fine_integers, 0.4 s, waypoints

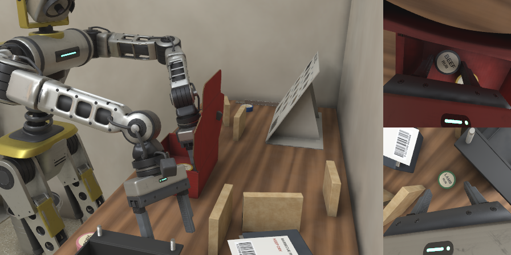R 629 -442 79, 34 -20 -92, -50 -87 0, 78. L 539 2 17, 26 2 -97, 7 -100 0, 64. Base. Camera 869 -1007 515, -31 89 -34, 94 33 0
62851,-44187,7934,28796,-7720,5911,7830,53865,231,1687,-31030,-1159,-4068,6412,0,0,0

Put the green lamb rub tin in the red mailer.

64950,-45146,2570,28794,-7738,5920,7430,53930,349,891,-31026,-1155,-4029,6431,12,-5,-6
